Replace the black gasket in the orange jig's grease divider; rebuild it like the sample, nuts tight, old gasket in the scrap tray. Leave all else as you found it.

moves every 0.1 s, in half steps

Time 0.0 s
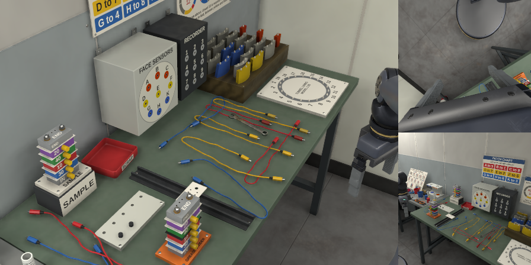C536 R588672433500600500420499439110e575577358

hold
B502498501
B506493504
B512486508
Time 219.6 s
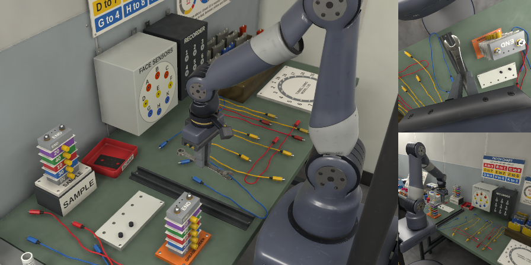C536 R499693470500600500446500416012e556575449

R459498403498410500500
R459500403500410500500
R459500403500412500500
R459498403498412500500
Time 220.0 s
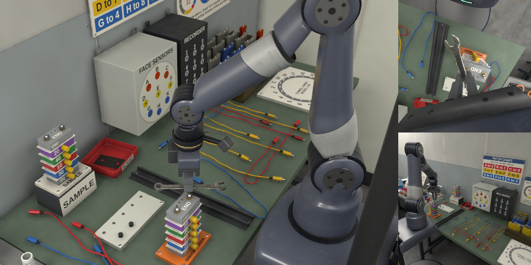C536 R490692448500600501513501401012e552575444

R459498403498412500500
R459498405498412500500
R461498403498412500500
R462498408498416500500
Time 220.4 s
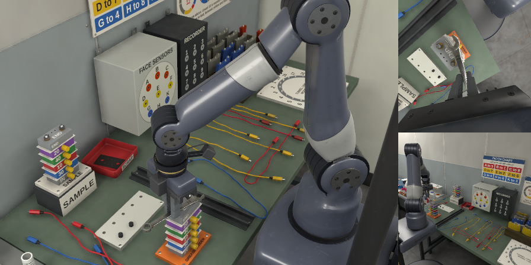C536 R483692430500600500565500424012e545577439

R465502414500422502500
R473512440500444502500
R484522465498468500500
R492528486498486500500
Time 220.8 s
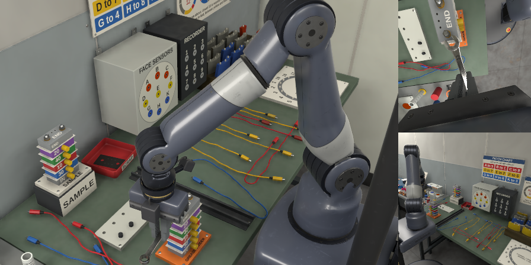C536 R477695416500600500591500459012e538580433

R498526498
R502514502
hold
R502498502
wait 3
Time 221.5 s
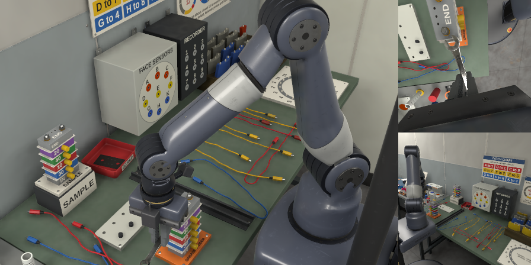C536 R477699416500600500592500461012e536581432

hold
R501500504
hold
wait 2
R505498507
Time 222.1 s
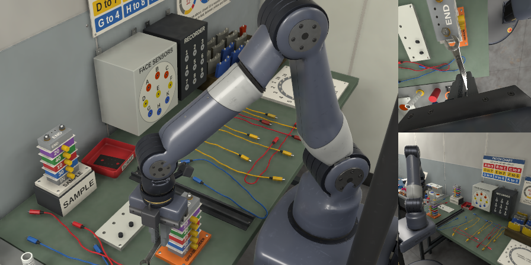C536 R477699416500600500592500461012e536581433

R508498512
R508498512
R504498511
hold
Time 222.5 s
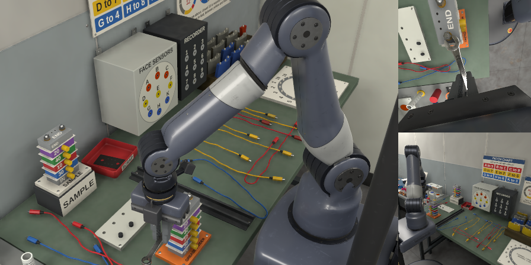C536 R478699418500600500592500461012e536581433

R503498507
R499498504
hold
R501500504
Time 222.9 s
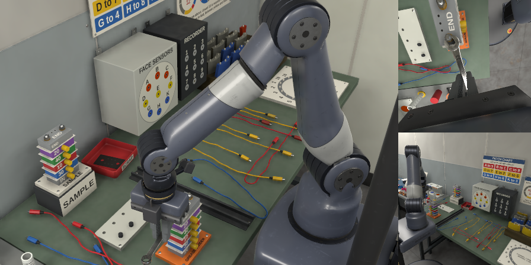C536 R478699419500600500592500460012e536581434

R502500509
R502498511
R502498511
R502498511
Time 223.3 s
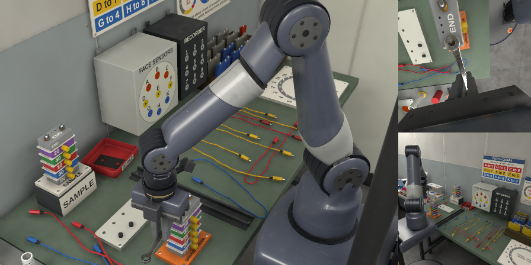C536 R478699420500600499592500460012e536580434

hold
hold
hold
hold
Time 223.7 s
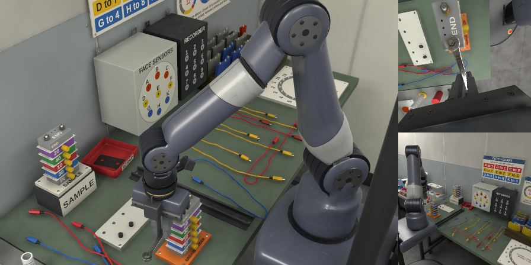C536 R478699421500600500592500460012e537580435

hold
R493498507500514500500
R482498511500530500500
R479500512500536500500
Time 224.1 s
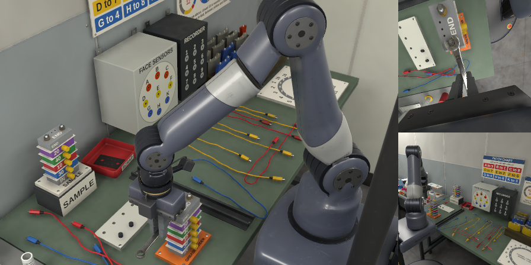C536 R476699422501600500587499451012e535581435

R479500514500536502500
R481500517500536502500
R481500517500536502500
R482500519500536502500
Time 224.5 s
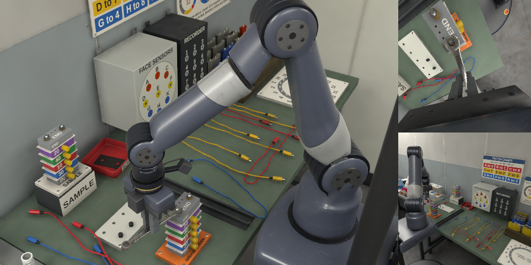C536 R471699425501600500568500427012e532582436

R482498521500538502500
R486498522500536502500
R485498524500536502500
R487500524500536502500
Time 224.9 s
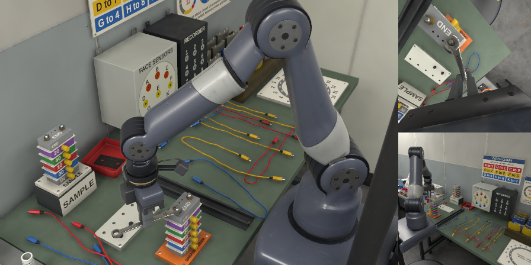C536 R468699430501600500545500411012e530583437

R489500524500536502500
R491500525500536502500
R493500525500536502500
R495500528500536502500
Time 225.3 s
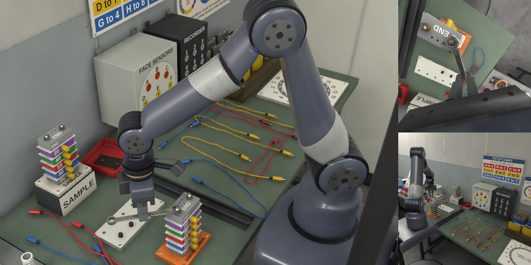C536 R466699435500600500520500402012e529584439

R497500528500538502500
R499500528502538502500
R501500529502536500500
R503500527500536500500
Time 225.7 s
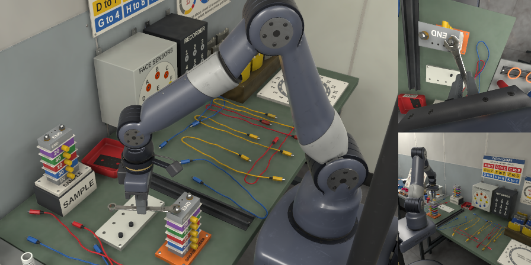C536 R465699440501600500492500400012e529584441

R503498525500534502500
R503498517502522502500
R502500509
hold
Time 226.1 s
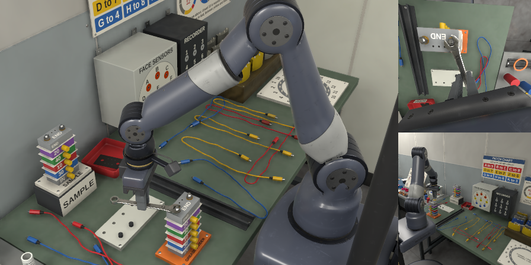C536 R465699442500600500479500402012e529584443

R501500504500502500500
hold
R502498502
R501498504502502502500
